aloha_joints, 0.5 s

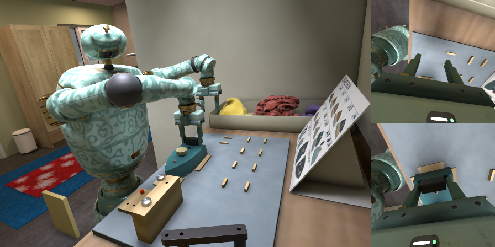R joints 114 5 -102 98 -109 94 -28, 438 40 887, 0 -1 -100, 100 0 0, 64. L joints 120 59 -98 122 137 -111 8, 439 251 953, -1 0 -100, 100 -1 -1, 60. Torso joints 224. Base. Camera 824 -659 1226, -48 82 -31, 88 46 -13
[2.087, 1.026, -1.702, 2.127, 2.390, -1.940, 0.146, 0.55, 1.984, 0.090, -1.780, 1.709, -1.908, 1.634, -0.482, 0.58, 0.224, 0.000, 0.000, 0.000]

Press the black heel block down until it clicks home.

[2.086, 1.026, -1.702, 2.126, 2.389, -1.940, 0.146, 0.55, 2.031, 0.100, -1.748, 1.713, -1.875, 1.667, -0.503, 0.58, 0.224, 0.000, 0.000, 0.000]
